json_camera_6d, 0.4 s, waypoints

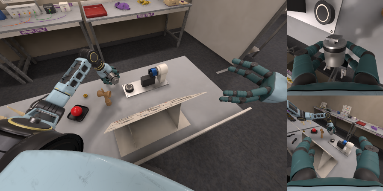R 283 -50 356, -84 -29 46, 47 -82 33, 112, tips 19 -66 131, 19 66 131, -19 66 131, -19 -66 131. L -203 -114 726, 27 34 90, -72 69 -4, 48, tips 19 31 130, 19 -33 131, -19 -33 131, -19 31 131. Base. Camera 1439, 0 -59 -81
{"right": {"position": [0.283, -0.050, 0.356], "rotation": [-0.279, -0.495, -0.823, 0.468, -0.818, 0.334], "gripper": 0.112, "thumb": [0.019, -0.066, 0.131], "index": [0.019, 0.066, 0.131], "middle": [-0.019, 0.066, 0.131], "ring": [-0.019, -0.066, 0.131]}, "left": {"position": [-0.203, -0.114, 0.726], "rotation": [0.635, 0.638, -0.435, -0.723, 0.690, -0.043], "gripper": 0.048, "thumb": [0.019, 0.031, 0.130], "index": [0.019, -0.033, 0.131], "middle": [-0.019, -0.033, 0.131], "ring": [-0.019, 0.031, 0.131]}, "base": [0.000, 0.000, 0.000]}

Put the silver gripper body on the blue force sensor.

{"right": {"position": [0.283, -0.050, 0.355], "rotation": [-0.279, -0.494, -0.824, 0.468, -0.819, 0.332], "gripper": 0.112, "thumb": [0.019, -0.066, 0.131], "index": [0.019, 0.066, 0.131], "middle": [-0.019, 0.066, 0.131], "ring": [-0.019, -0.066, 0.131]}, "left": {"position": [-0.088, -0.145, 0.705], "rotation": [0.979, 0.180, -0.096, -0.197, 0.959, -0.203], "gripper": 0.034, "thumb": [0.019, 0.000, 0.119], "index": [0.019, 0.014, 0.108], "middle": [-0.019, 0.014, 0.108], "ring": [-0.019, -0.014, 0.109]}, "base": [0.000, 0.000, -0.001]}
